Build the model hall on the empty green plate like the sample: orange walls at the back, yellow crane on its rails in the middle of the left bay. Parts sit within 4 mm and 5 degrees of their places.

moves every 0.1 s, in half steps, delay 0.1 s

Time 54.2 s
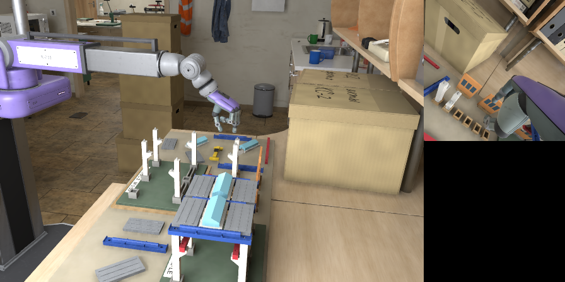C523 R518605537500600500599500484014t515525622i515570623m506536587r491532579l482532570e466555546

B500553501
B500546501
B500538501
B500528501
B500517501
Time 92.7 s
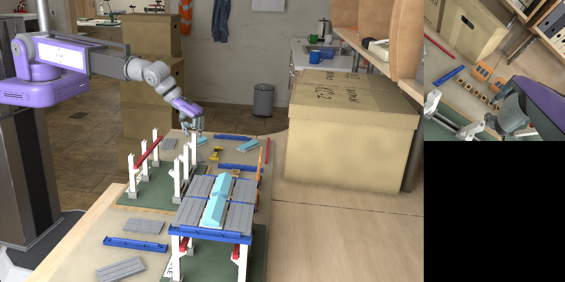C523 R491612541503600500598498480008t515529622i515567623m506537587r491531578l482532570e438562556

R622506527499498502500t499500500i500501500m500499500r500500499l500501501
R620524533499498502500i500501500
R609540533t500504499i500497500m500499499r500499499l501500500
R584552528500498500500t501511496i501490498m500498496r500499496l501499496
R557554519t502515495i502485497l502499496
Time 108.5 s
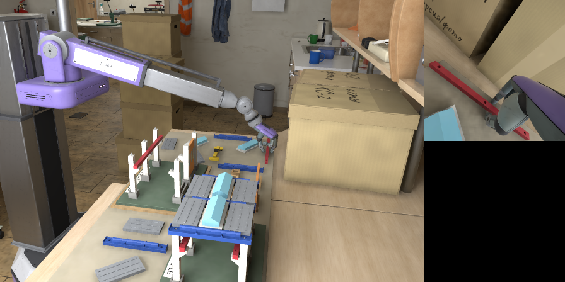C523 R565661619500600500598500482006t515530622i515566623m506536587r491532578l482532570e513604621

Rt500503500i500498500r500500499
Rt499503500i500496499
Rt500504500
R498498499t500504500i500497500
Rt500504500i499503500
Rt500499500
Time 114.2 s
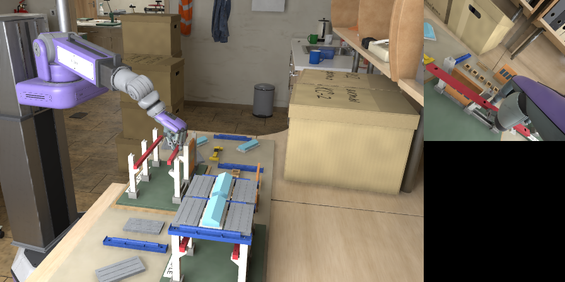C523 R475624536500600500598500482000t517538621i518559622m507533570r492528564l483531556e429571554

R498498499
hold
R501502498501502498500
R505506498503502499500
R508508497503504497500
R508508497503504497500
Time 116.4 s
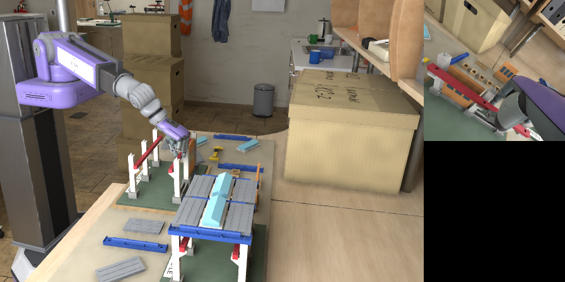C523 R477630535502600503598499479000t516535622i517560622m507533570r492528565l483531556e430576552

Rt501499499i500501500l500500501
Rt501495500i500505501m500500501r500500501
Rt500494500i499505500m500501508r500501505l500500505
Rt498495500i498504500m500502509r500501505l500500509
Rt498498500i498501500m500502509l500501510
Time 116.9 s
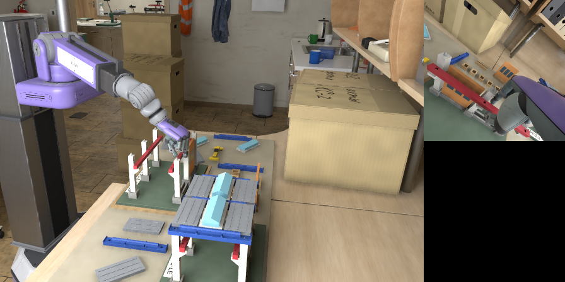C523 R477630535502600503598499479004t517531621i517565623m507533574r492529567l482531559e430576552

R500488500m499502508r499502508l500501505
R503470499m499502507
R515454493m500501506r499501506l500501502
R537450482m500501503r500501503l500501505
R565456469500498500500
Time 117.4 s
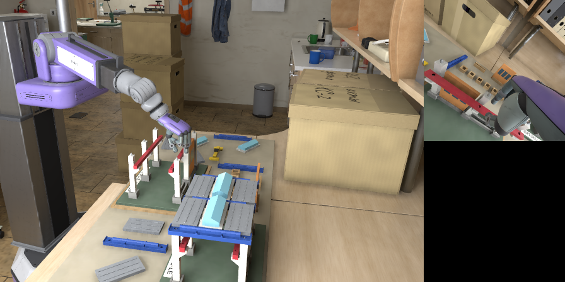C523 R479624534502600503598499479006t515530622i515566623m506536586r491531577l482532566e431572552

R588468459497498501500
R603478456
R607486455498498499500
R608490458498498499500
R609494460
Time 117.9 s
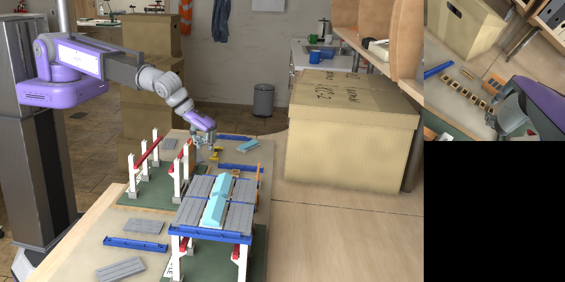C523 R501618524501600502598500480007t515530621i515566623m506536586r491532578l482532570e451566542

R610498463498498499500
R612502465498498499500
R612508470
R607512472496500499500
R594516478496500499500
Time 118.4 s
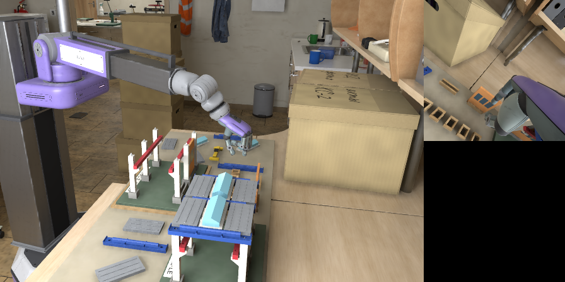C523 R528619516500600501598500482007t515530621i515566623m506536586r491532578l482532570e477566532

R572520485
R544522491498498499500
R520522497
R504516500
hold
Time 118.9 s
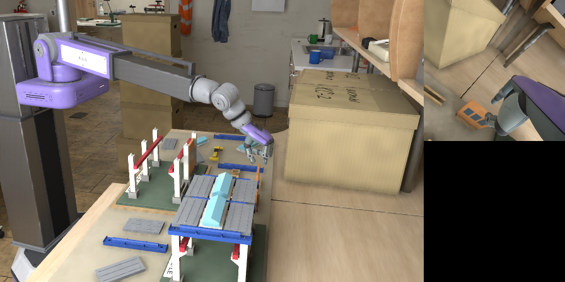C523 R541624513500600500599500483007t515530621i515566623m506536586r491532578l482532570e493571528

hold
hold
R498518499
R498536499500502500500i500498500
R498542499t500501500i500499500
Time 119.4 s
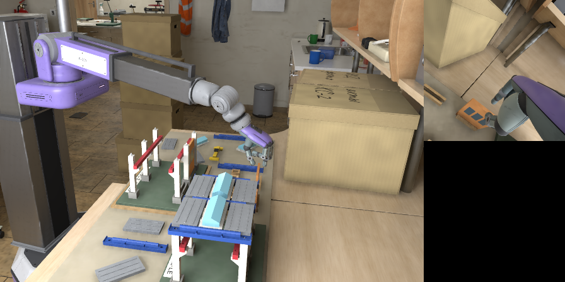C523 R541627513500600500598500483007t515530621i515566623m506536586r491532578l482532570e492573528

R497530501t501504499i501494499r500499499
R497514501500500500500t500500501i500499500
Rt500502501i500498500
Rt500504499i500496499r500500499l501500500
Rt500501500i500499500r500501500l500500501
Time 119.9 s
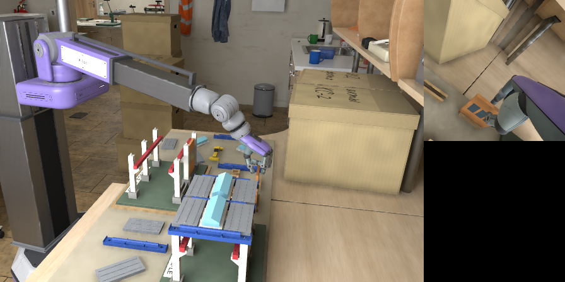C523 R541632513500600500598500482003t515531622i516563622m506536586r491531578l482532570e493579528

Rt500503500i501498500
Rt499503501i500498500l500500501
Rt500504500
Rt500505500i501496499r500499500
Rt500505500i501496499
hold
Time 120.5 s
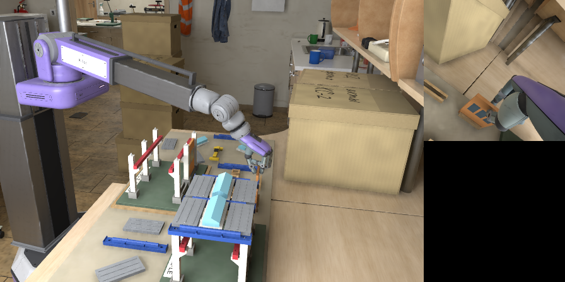C523 R541632513500600500598500482000t515537622i516558621m506536586r491532578l482532571e493579528

Rt500504498r500500499
Rt501509495i501491497m500499497r500499496l501500497
Rt502515492i502485495m500498496l502499496
Rm500498496r500499496
Rm500498496r500499496l502500496
Rm500498496r500499496l502499496
Rm501499496r500499496
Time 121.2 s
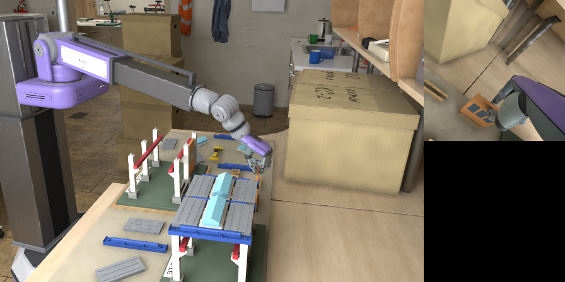C523 R541632513500600500598500482000t515539621i517556621m506535582r492530575l483531566e492579528

Rm501499496r500499496l501499496
Rm500499496r500499496l500499496
Rm500499496r500499496l500500497
Rm500499496r500499496l500500498
Rm500499496r500499496l500501498
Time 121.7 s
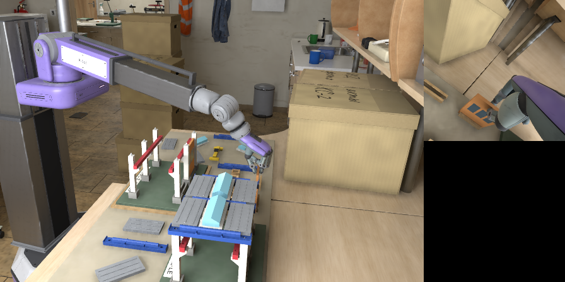C523 R541632513500600500598500482000t515539621i517556621m507533575r492528568l483530559e492579528

Rm500499496r500500496
hold
Rm500500497
hold
Rr500501498l501500500
R499496502
R499492502
R497490501
R497486501
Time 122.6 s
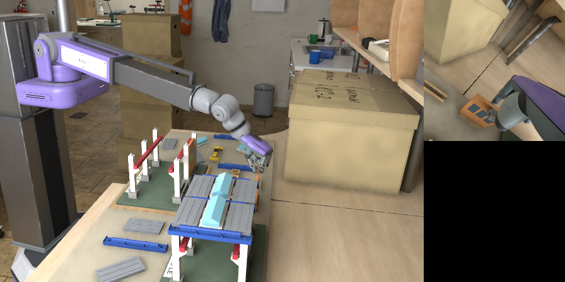C523 R541632513500600500598500482000t515539621i517556621m507532570r492529565l483531557e493578528

R498474499
R496458500
R480448501
R457446505
R422454509
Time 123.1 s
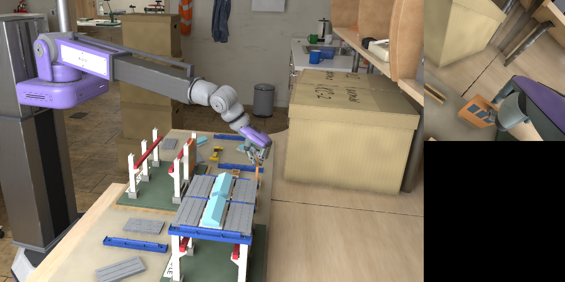C523 R539624513500600500598500482000t515539621i517556621m507532570r492529565l484531557e491573529

R395464511497500501500
R378474516
R376482521
R375486525
R374490527497498501500
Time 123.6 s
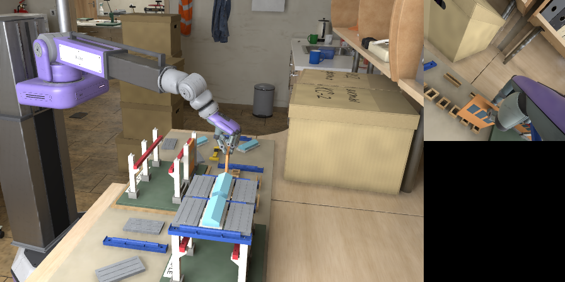C523 R514617517500600498598500482000t515539621i517556621m507532570r492529565l483531557e469566534

R377494530
R381500532497500501500
R401506529
R422512524499500502500
R456516515
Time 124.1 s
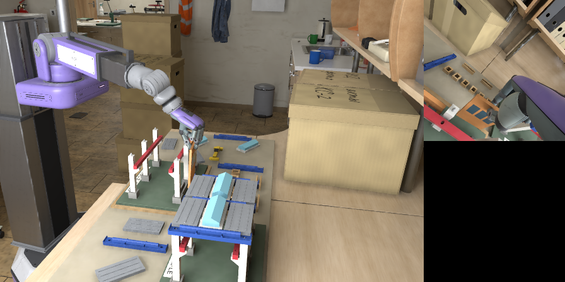C523 R487617523500600496598499482000t515539621i517556621m507532570r492529565l483531557e442565543

R478518507
R493512502
hold
Rt502513495r499500498
hold
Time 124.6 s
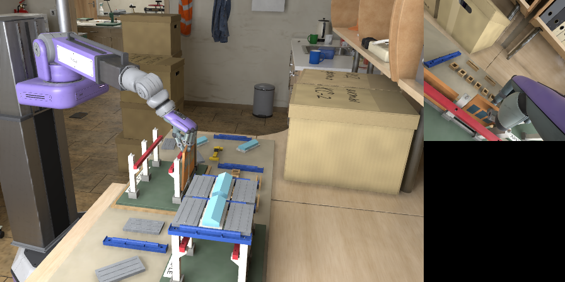C523 R483620525499600496598500482000t515539621i517556621m507532570r492529565l483531557e437568545

hold
R497500501500502500500
R493502502499504497500
R489502502498506495500
R484502502498506493500
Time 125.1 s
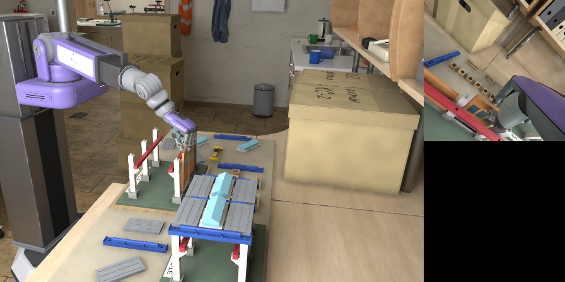C523 R483621525500600496598499481000t515539621i517556621m507532570r492529564l483531556e437568545

R485504501498508493500
R487504501498508495500
R490504503500506496500
R493506502
R497508503
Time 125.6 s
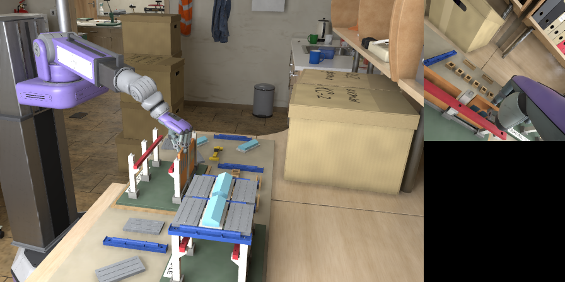C523 R480622525504600495597495476000t515539621i517556621m507532570r492529564l483531556e432570548

R500504506
R501502509
R500504504
R499508497503500499500
R498510495
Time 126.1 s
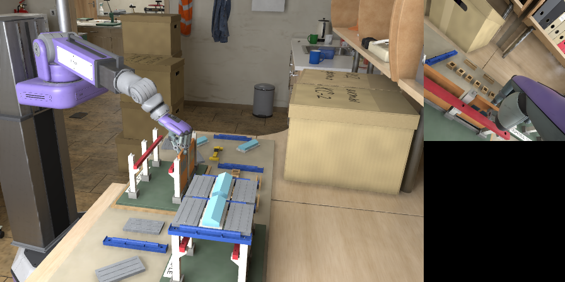C523 R480624526504600495597495476000t515539621i517555621m507532570r492529564l483531556e432572549

R496510494504500500500
R498510495504500500500
R498508495
hold
R499500497
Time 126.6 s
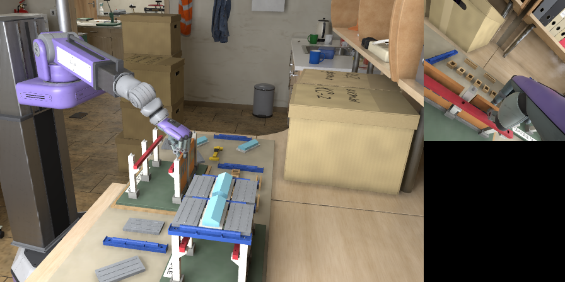C523 R480627525505600498597495475000t515539621i517556621m507532570r492529564l483531556e432574547

hold
Rt503514494l500500501
hold
R497498501
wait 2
Rt502510497i501490497r500500499
Rt501503499i501497499l501500500
Rt500499500i500501500r500500499l500500499
Rr499500500l499500500
Rt500499499r499500500l500500501
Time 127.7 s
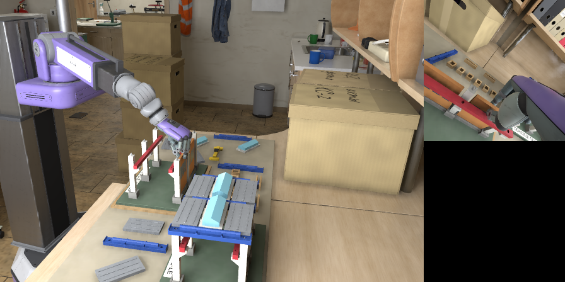C523 R480627525505600498597495475000t515538622i517557621m507532570r492529564l483531556e432574546

Ri500501500r500500501l500500501
R499494502t500497500i499503501r501500500
R502476505t501500499i499506501m499504516r500503513l500502514
R510454514t501503499i500503501m500504515r500502511l500501513
R525434535t501500500i500503501r499502509
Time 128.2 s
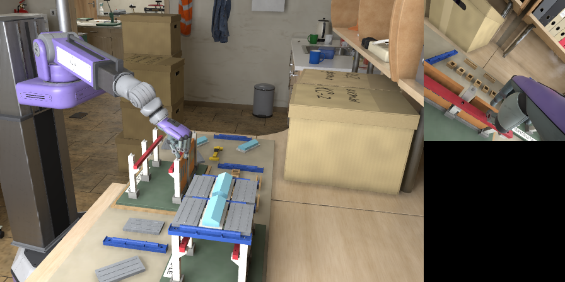C523 R480625525505600498597495475000t515535621i516560622m507532573r492529567l482531559e432573547

R540430558502498501500t500493501i500506500m500502505r500501503
R553442580t500488502i499508501r500501502l500501502
R559460593501496503500t499490501
R559478604
R555490609502496501500
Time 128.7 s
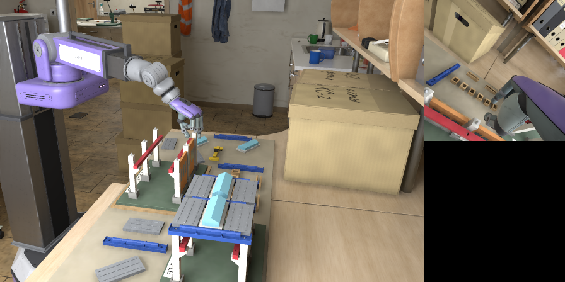C523 R490612539504600499597496476010t515528622i515569623m506536586r492531578l482532570e440562558

R550506611502496501500
R547516612
R541526612502498501500
R535532610502498501500
R529540609502496501500
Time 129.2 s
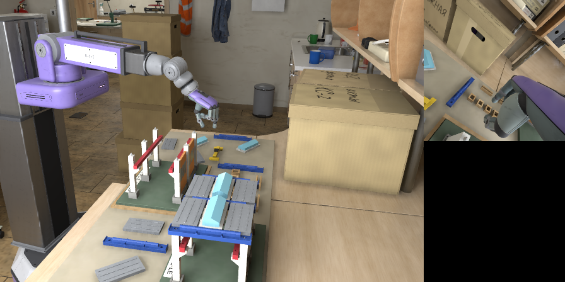C523 R502614566503600499598497479013t515526622i515570623m506536586r492532578l482532570e450563579

R525548608
R520556604501496503500
R517564603
R512570597
R508578591502498501500
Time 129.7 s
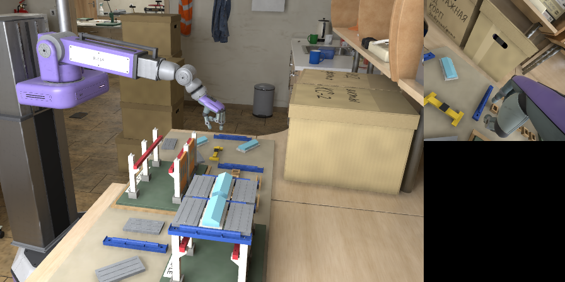C523 R508626591501600500598499481013t515526622i515570623m506536586r492532578l482532570e456572599

R504586579
R501588565502498501500
R499580547500498500500
R498564527
R498544510
